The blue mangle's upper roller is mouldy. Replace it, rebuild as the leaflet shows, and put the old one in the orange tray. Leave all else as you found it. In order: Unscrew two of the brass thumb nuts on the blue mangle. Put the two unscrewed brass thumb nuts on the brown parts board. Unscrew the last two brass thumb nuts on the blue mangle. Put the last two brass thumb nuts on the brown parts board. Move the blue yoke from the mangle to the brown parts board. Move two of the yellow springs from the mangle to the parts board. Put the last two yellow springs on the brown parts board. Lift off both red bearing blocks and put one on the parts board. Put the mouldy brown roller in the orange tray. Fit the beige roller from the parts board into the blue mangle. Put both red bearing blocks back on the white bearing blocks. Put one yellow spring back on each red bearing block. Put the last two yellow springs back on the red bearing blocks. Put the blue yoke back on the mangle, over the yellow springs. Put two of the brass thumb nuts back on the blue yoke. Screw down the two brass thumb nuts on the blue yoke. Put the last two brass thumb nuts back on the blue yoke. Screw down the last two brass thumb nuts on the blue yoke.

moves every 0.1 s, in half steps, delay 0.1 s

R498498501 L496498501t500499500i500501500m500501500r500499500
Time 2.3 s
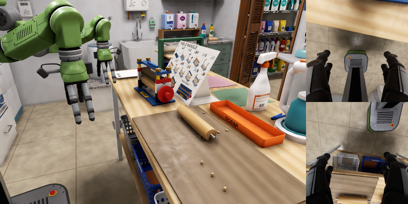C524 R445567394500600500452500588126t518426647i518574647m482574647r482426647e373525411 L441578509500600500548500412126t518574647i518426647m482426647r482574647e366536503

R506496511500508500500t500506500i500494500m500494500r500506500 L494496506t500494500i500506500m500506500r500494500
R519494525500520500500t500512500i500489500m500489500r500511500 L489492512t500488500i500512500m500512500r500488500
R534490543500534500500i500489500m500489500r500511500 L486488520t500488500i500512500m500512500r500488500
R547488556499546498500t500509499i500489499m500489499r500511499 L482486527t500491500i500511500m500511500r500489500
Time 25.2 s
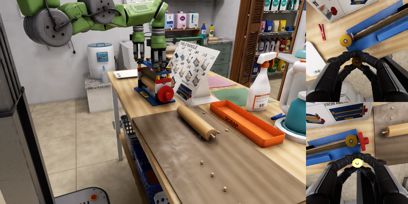C524 R508563493500600500524500403000t519494647i518506647m482508646r482494646e455498436 L482563550500600500496500400000t519506647i518493647m482493648r482507647e416510511

R501500497500400500500t500507497i500489495m500492497r500508497 L501500497500400500500t499487494i500515492m500518491r500483492
R501500496500390500500t500508497i500488495m500491497r500510496 L501500497500388500500t499489495i500514493m500516492r500485493
R501500497500388500500t500509496i500486494m500490496r500511495 L499500498500388500500t499488494i500515492m500517491r500484492
R501500497500386500500t500510495i500485493m500489495r500513494 L499500498500388500500
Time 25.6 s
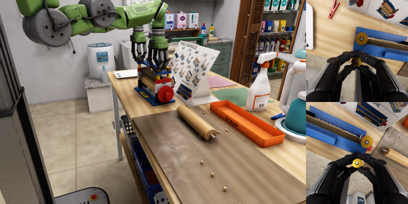C524 R508563493500600500582500442000t519495647i518506647m482506646r482494646e455500436 L482563550500600500564500423000t519504647i518493646m482494647r482505647e416514511

R499500498502388499500t500511495i500483492m500488494r500514493 L499500498501388502500
R499500498502388499500 L499500498501388502500i500515493
R501500497500388500500 L499500498500388500500
R499500498500388500500 L499500496500388500500
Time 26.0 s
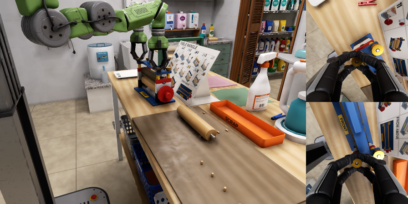C524 R508563493500600500598500522000t519495647i518506647m482505645r482494646e455504436 L482563550500600500600500496000t519504647i518493646m482494647r482505647e417518511

R499498498500390500500 L499500496500388500500t500490495i500514493m500516492r500486493
R499500498500390500500 L501500496500388500500t500489495i500515493m500517492r500485492
R499500498500388500500 L501498496500386500500e508510504
R501500497500388500500e503510503 L501498497498386501500e505502502
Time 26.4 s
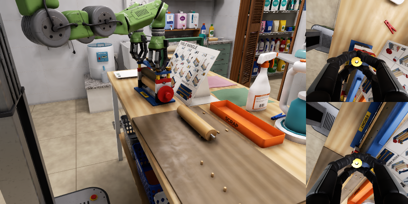C524 R508563493500600500550500587000t519495647i518506647m482505645r482494646e455507436 L482563550501600500570499572000t519504647i518493646m482494647r482505647e418523512

R501500497500390500500 L499500498498388501500
R501498497500390500500 L499500496501388502500e503498501
R501498497500390500500 L501500496501388502500t499491496i500513494m500515493r500487494e502492499
R501500497500388500500 L501500496500388500500
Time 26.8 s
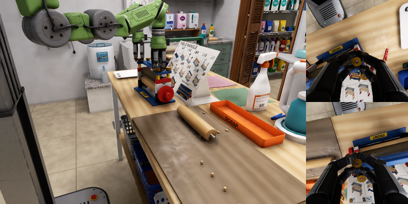C524 R508563493500600500470500595000t519495647i518506647m482505645r482494646e456510436 L481563550500600501493499600000t519504647i518493646m482494647r482505647e418524512

R501500497500388500500 L501498496500388500500t499489494i500515492m500517491r500485492e503502501
R501498497500390500500e503508503 L501498497498388501500t500491496i500512495m500514494r500487494e501496502
R501500497500390500500e503500501 L501500497500388500500i500512494m500514493e501496502
R501500497502388499500e503496501 L501498497500388500500t499490495i500513494m500515493r500486493e500498500
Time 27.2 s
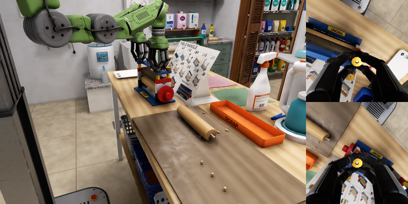C524 R508563493499600500410500543000t519495647i518506647m482505645r482494646e456513437 L481563550500600500421500562000t519504647i518493646m482494647r482505647e418523512

R501498497502388499500 L501498497500388500500r500487493e500498500
R501500497499388498500 L499500498500388500500t499488494i500515493m500517492r500484492
R499500498499390498500 L499498498500388500500e500502500
R499498498500388500500e501508502 L501498497500386500500t500490495i500514493m500516492r500486493e500496500
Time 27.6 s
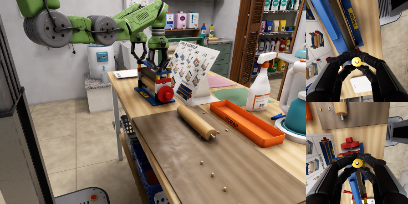C524 R508563493500600500408500462000t519495647i518506647m482505645r482494646e456515437 L481563550500600500401500483000t519504647i518493646m482494647r482505647e418524512

R501498497500388500500 L499498498500388500500i500513494
R501500497500390500500 L499498496500388500500
R501500497502440499500t500509495i500485492m500490495r500512494 L501498496500436500500t499492496i500512495m500511494r500490495
R501500497502528499500t500501498i500494496m500498498r500504498 L501498497500526500500t499499498i500504497m500503497r500499498e499490498
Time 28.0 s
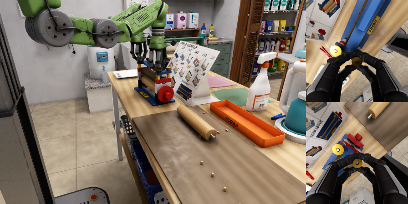C524 R508563493500600500462500408000t519495647i518506647m482505645r482494646e457517438 L481563550500600500443500418000t519504647i518493646m482496646r482503645e419525512

R501500496500590500500t500493500i500504499m500506501r500495501 L501498496502590499500t499507500i500495500m500493500r500508501
R501498496500610500500t500491500i500508500m500509502r500490502 L501498496501610497500t499510500i500492500m500488501r500511501
R499498496500614500500i500508500m500510502r500488502 L501498496500612500500m500486502r500511501
R499498496500614500500i500508501m500508501r500490501 L499498496500612500500t500506501m500489502r500509501
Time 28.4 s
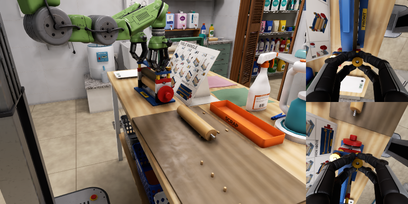C524 R508563493500600500415500447006t519488646i518510646m482511646r482490646e456514437 L482563550500600500406500465007t518512647i518489646m482490646r482511646e418522512

R499500498500612500500i500504500m500503500r500496500e506526504 L499498498500612500500t500502500m500496500r500504500e497474497
R497498499502612499500i500501500m500500499r500499500 L497498499500610500500m500501500r500501500
R497498499500612500500m500498500r500502500 L497498499500610500500r500498500
R497496499500612500500 L497496499501610497500
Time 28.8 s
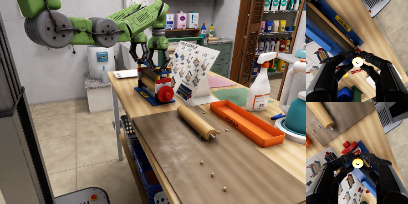C524 R508563493500600500404500528013t519486646i518515646m482516646r482484647e456516437 L482563550500600500411500546014t518515647i518485646m482484647r482516647e417518511

R497500497500612500500 L497500497502610499500
R499500496500612500500 L499498496502610499500
R499498498500612500500e503488501 L499498496500612500500
R499498498500612500500 L499498498500612500500e503488501
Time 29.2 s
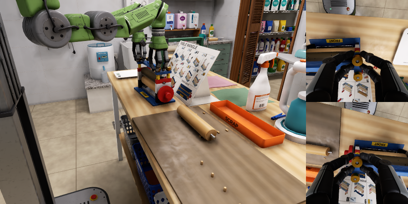C524 R508563493500600500457500590013t519486646i518515646m482515647r482486647e456511436 L482563549500600500474500597014t518515647i518485646m482485647r482515647e416514511

R499498498500612500500 L499498498500610500500
R499500496500612500500 L497500499500610500500e503500501
R497498497502612499500 L497500499502610499500
R497498497502612499500 L497498499501610497500e503502501
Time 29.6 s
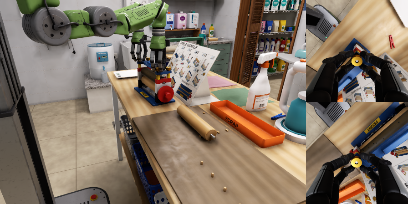C524 R508563493500600500538500592013t519486646i518515646m482514647r482486647e456508436 L482563550500600500554500584014t518515647i518485647m482486647r482515647e416512511

R499498496500612500500e503492501 L497498497500610500500e503508501
R499500498500612500500 L499496496500610500500
R499500498500612500500e503498501 L499498498500610500500e503496501
R499498498500612500500e501498502 L499498498500612500500e503500501
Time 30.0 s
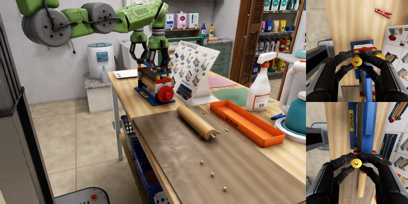C524 R508563493500600500594500534013t519486646i518515646m482514647r482486647e455505436 L482563549500600500598500518014t518515647i518485646m482486647r482515647e416512511

R497498497500612500500e501506502 L499498498499612498500
R497496497500612500500 L499498498499612498500e501502502
R497500497500612500500e501502502 L497500497502610499500
R499500498500612500500 L497498497502610499500e502504499
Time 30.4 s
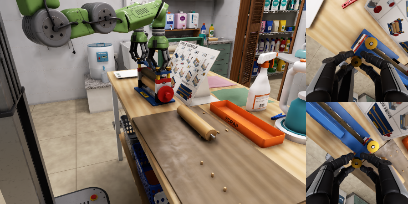C524 R508563493499600500588500453013t519486646i518515646m482514647r482486647e455505436 L482563550500600500580500440014t518515647i518485646m482486647r482515647e416512511

R499498498500612500500t500505500i500495500m500495500r500505500e501498502 L497498497500610500500t500495500i500505500m500505500r500495500
R499498496499612498500 L499498498500610500500e503500501
R497498497499588498500m500495500r500505500 L499498498499586498500t500495500m500505500r500495500
R497500499500544500500t500505500i500495500 L499500498500542500500t500495500i500505500m500505500r500494500
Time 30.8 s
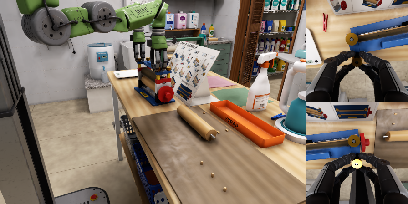C524 R508563492500600500525500403005t519490646i518511646m482511647r482489647e455504436 L482563550500600500512500401006t518511647i518489647m482489647r482511647e416511510

Rt500505500i500495500m500500499r500499500 L499498498500512500500t500495500i500505500m500499500r500500499
Ri500495500m500501500r500499500 L499498498t500495500i500505500m500499500r500501500
Rt500501499i500498499m500497499r500503499 Lt500499499i500502499m500503499r500496499
Rt500504498i500493497m500491497r500509497 Lt500496498i500507497m500510497r500490497
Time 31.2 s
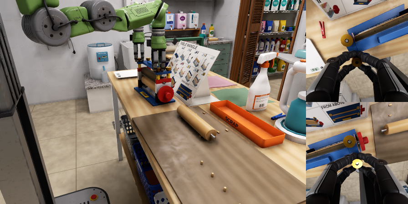C524 R508563493500600500515500401000t519494647i518508647m482511647r482490647e455503436 L482563550500600500501500400000t518506647i518493647m482490647r482510647e416511511

R499498496t500503498i500495497m500492498r500508498 Lt500495497i500509496m500512496r500488496
R499498496500492500500r500506498 L499498496500492500500
R499498498500454500500e503516501 L499498498500452500500t500494497i500509496m500510496r500490496e503498501
R501498497500412500500t500506497i500491496m500491496r500509496 L501498497500410500500t500493497r500490495
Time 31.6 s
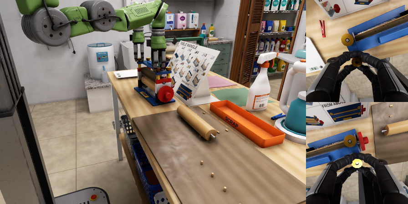C524 R508563493500600500521500402000t519494646i518507646m482507646r482493646e455503436 L481563550500600500508500400000t518506646i518494646m482494646r482506646e416511511

R501498497502392499500t500507497i500489495m500490495r500511495 L501498497500392500500i500510495m500511495r500489495
R501498497502388499500t500508496i500488494m500489494r500512494 L499498498500388500500t500492496i500511494m500512494r500488494
R501498497500386500500t500509496i500487494m500488494r500514494 L499498498500388500500t500491496i500513494m500514494r500487494
R501498497500386500500i500486493m500487494r500514493 L501498497501388502500t500490495i500513493m500515493r500486493
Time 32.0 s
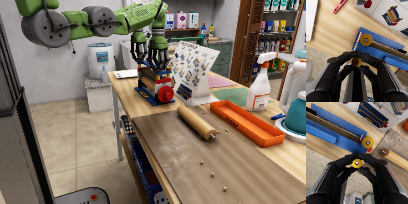C524 R508563493500600500584500446000t519495646i518506646m482505645r482493646e455508436 L482563550500600500577500436000t518506646i518495646m482494646r482505646e416514511

R499498498500386500500 L499498498501388502500
R499498498500386500500m500488494 L499498498500388500500
R499498498500388500500 L499498498500388500500
R499498498500388500500 L499498496500388500500
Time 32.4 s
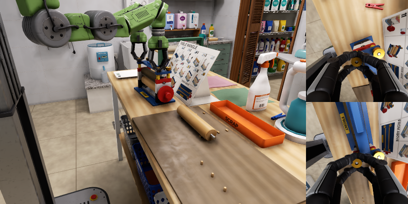C524 R508563493500600500596500527000t519495646i518506646m482505645r482493646e456511436 L482563550500600500599500513000t518506646i518494646m482493646r482505646e417518511

R499498498500388500500 L499498496500386500500
R499498498500388500500 L499498496501388502500
R499498498500388500500e503506503 L501498496501388502500e508508504
R499498498500388500500 L501498497500388500500e505500502
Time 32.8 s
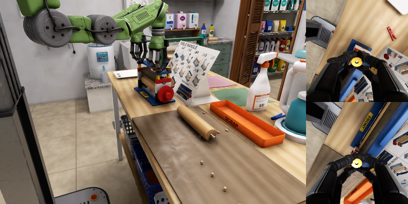C524 R508563493500600500544500590000t519495646i518506646m482505645r482493646e456514437 L482563550500600500556500583000t519506646i518495646m482494646r482505646e418523512

R499498496500388500500e503506503 L499498496500388500500e503496501
R501498496500388500500 L499498496500388500500
R501500497500388500500 L501498497500388500500e503498503
R501498497500386500500e503508503 L501498496498388501500e503494501
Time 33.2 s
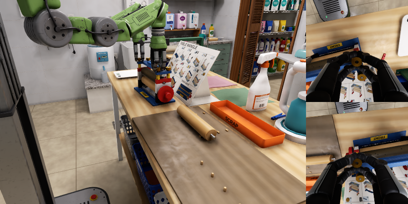C524 R508563493500600500463500593000t519495646i518507646m482505645r482494646e456516437 L482563550500600500476500597000t519506646i518495646m482494646r482505646e418523512

R501498497500388500500e503498503 L501498496500388500500e503496501
R501498497500388500500e503494501 L501498497500388500500i500513494e503500501
R501498497500388500500e503494501 L501498497500388500500e503500501
R501498497500388500500 L501498497500388500500e503500501
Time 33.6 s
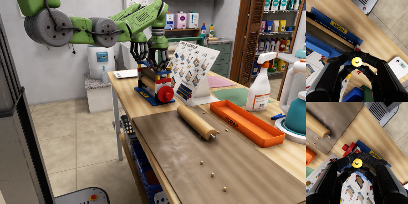C524 R507563493500600500406500535000t519496646i518507646m482505645r482494646e456516437 L481563550500600500412500547000t519506646i518495646m482494646r482505646e418523512

R501498497500388500500e503508503 L501498497500388500500e501500502
R501498497500388500500e503500501 L499498498500388500500e501500502
R501498497500388500500e503494501 L499498498500388500500e501500502
R499500498502388499500e501494502 L501498497500388500500e501500502
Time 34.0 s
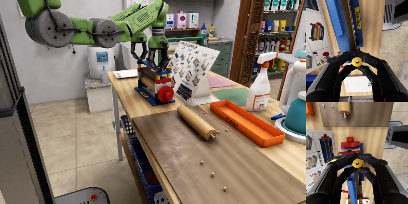C524 R508562493500600500411499454000t519496646i518507646m482505645r482494646e457517438 L481563550500600500406500466000t519506646i518495646m482494646r482505646e418523512

R499500498502388499500 L501498497500388500500
R501498496500402500500i500486494 L499498496500402500500t500493497i500509496m500510495r500491495
R501500497500478500500t499504498i500491496m500493497r500508496 L501498497500478500500t500498499i500502499m500503499r500498499
R501500497500562500500t499496500i500500499m500502500r500499499 L501498497500560500500t500504501i500496501m500496501r500505501
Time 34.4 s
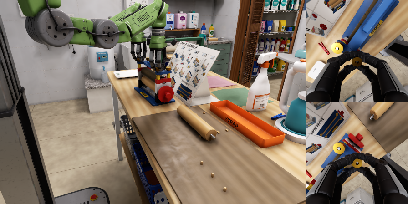C524 R508562493500600500464500407000t519496646i518507646m482505645r482494646e457518438 L481563550500600500452500413000t519506646i518495646m482494646r482505646e419525512

R499498496500602500500t500490501i500507501m500509501r500492501 L499498496499602498500t500508501i500491501m500491501r500509501e494478496
R501498496500610500500t500491501i500508501m500511502r500488503 L499498496501610497500t500508500m500488501r500510500
R499500496500612500500i500508501m500510501r500489502 L499498496502610499500m500490500r500509500
R497500497500610500500i500506501m500507501r500495501 L499500496500608500500m500496500r500503500
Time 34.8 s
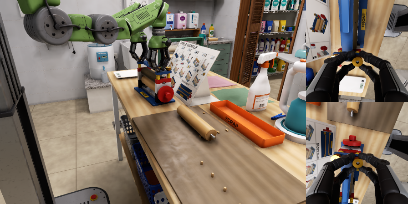C524 R508563493500600500411499455010t519487647i518512646m482513647r482488646e456514437 L482563550500600500406500467010t519514647i518487647m482486647r482514646e418521512

R497498499499608498500i500502500m500502500r500499500 L499498498500608500500m500499500
R497498499500608500500m500499500 L497498499500608500500m500502500r500498500
R497498499500608500500i500499500 L497498499502608499500e497476499
R499498496500608500500m500498500 L497498497500608500500
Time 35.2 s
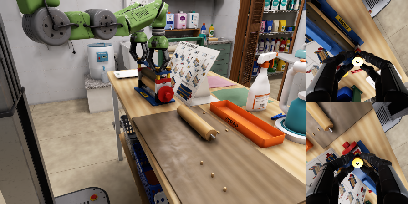C524 R508563493500600500406500534014t518485647i518516647m482516647r482485647e456510436 L482563550500600500411500545013t519515646i518485647m482484647r482515647e417518511

R499498496500608500500 L499498496500608500500
R499498496500610500500 L499498498500608500500
R499500498500610500500 L499498498500608500500
R497500499500610500500 L497498499501608497500
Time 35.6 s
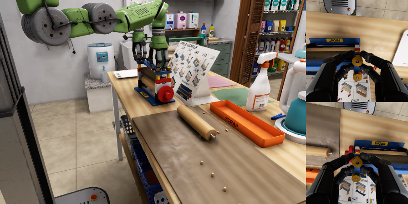C524 R508563493500600500460500592013t518485647i518515647m482515647r482485647e455505436 L482563550500600500471500596013t519515646i518485647m482485646r482515646e416513511

R499498498500608500500 L497498497501606497500e500502500
R497496497502608499500 L497498497500606500500
R499498496500608500500 L499498498500608500500e505502502
R499498496500608500500 L499498498502610499500e505506502
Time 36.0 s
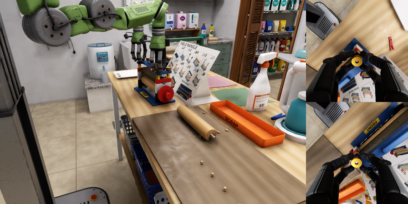C524 R508563493500600500539500592013t518485647i518515647m482515647r482485647e455501436 L482563550500600500549500587013t519515646i518485647m482485646r482515646e416512511

R499498498500610500500 L499498498502608499500
R497500499500608500500 L499498496500606500500e503502501
R497498499500608500500 L497498497500608500500
R497498497500608500500 L497498499500608500500e503502501
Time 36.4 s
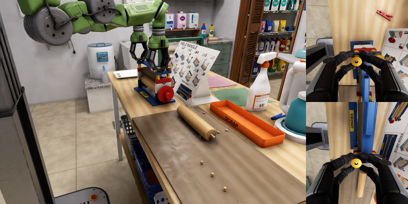C524 R508563493499600500594501535013t518485647i518515647m482515647r482485647e455497436 L482563549500600500597500525013t519515646i518485647m482485646r482515646e416512511

R499498496499610498500 L497498499500608500500e503504501
R499500496499610498500t500503500i500497500m500497500r500503500 L499498498499608498500t500498500i500504499m500502500r500498500
R497500499500608500500t500506500i500494500m500494500r500505500 L499500496499608498500t500496500i500506499m500505500r500495500e501502502
R497498499500600500500r500505500 L497500497502600499500i500506500
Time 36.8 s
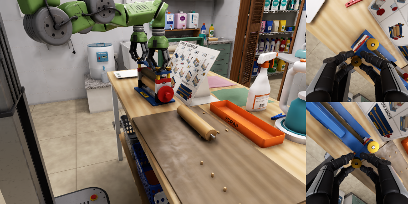C524 R508563493500600500590500456011t518487647i518514647m482514647r482486647e455497436 L482563550500600500585500447011t519514646i518487647m482486647r482514646e416512511

R499498498500564500500t500506500i500494500m500494500r500505500 L497498499502564499500t500496500i500505500m500505500r500495500
R499498496502524499500t500506500i500494500m500494500r500506500 L499496498500524500500t500496500i500504500m500505500r500495500
Ri500495500r500506500 Lt500496500i500505500m500505500r500495500
Rt500502498i500497498m500496498r500504498 Lt500496500i500501500m500505500r500495500
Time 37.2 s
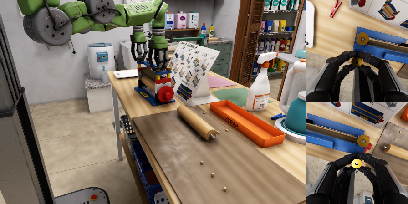C524 R508563493500600500566500425000t519493647i518508647m482508647r482491647e455497436 L482563550500600500558500419001t519509646i518492647m482491647r482508647e416511510

R499496498500492500500t500505497i500492496m500492496r500507496e503508503 L499496498500492500500i500501499m500503499r500499499e503498501
R499496498500454500500t500507496i500489494m500489494r500510494 L499496498500454500500t500497499i500507497m500507497r500494497
R499498498500414500500i500490495 L499498498500414500500t500494497i500513494m500512494r500488494
R499498498500394500500t500508496i500488494m500489494r500511495 L499498498500396500500t500491495i500516493m500515492r500485493
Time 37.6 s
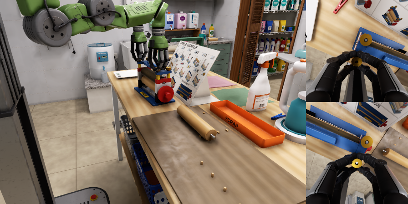C524 R508562492500600500582500442000t519495646i518505646m482503645r482495645e455499436 L482563550500600500576500435000t519506646i518493647m482493647r482506646e416512511

R500498500500392500500t500507497i500489495m500491495r500511495 L499498498500392500500i500516492m500516492r500485493
R499498498500392500500t499507496i500488494m500490495r500512494 L499498498500392500500i500512494
R499496498502390499500 L499498496500392500500
R499498498500390500500 L501498496500392500500
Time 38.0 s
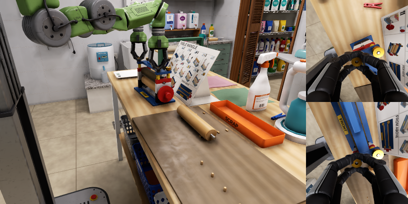C524 R508562493500600500598500519000t519497645i518503645m482502644r482495645e455502436 L481563550500600500600500509000t519505645i518498645m482493647r482504646e416516511

R499498498500392500500 L501498497500392500500
R499498496500392500500 L501498496500392500500
R499498496500390500500r500513494 L501498496501392502500
R499498496500390500500 L501498497500392500500
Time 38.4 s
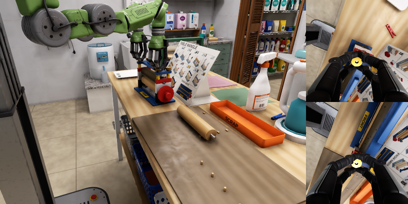C524 R508562493500600500553500585000t519497645i518503645m482501644r482495645e455506436 L481563550500600500562500578000t519505645i518499645m482493647r482504646e417521511

R501498497500392500500 L501498497500392500500e506506504
R501498496500392500500e506506504 L501498497500392500500e503496503
R501498496500392500500 L501498497498394501500
R501498497500390500500 L501498497500392500500e505502502
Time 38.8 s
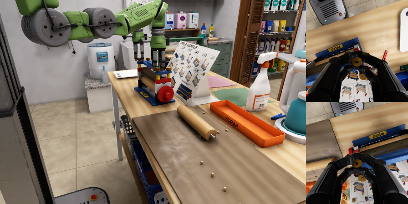C524 R507562493500600500476500597000t519498644i518504645m482502644r482495645e455509436 L481563550500600500487500599000t519506646i518499645m482493647r482504646e418522512

R501498497500390500500e503508503 L501498497500392500500e503498501
R501498497500390500500 L501498497500392500500e503496501
R501498497500390500500 L501498497500390500500
R501498497500392500500 L499498498500392500500e503500501
